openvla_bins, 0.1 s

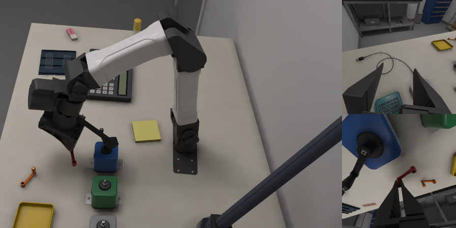R -261 86 1089, -40 58 71, -24 68 -69, 9. L -168 450 683, -90 4 44, 35 -55 76, 75. Camera 1718, 15 -68 -72

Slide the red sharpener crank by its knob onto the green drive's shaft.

133 127 119 130 119 118 0 128 128 128 128 128 128 255
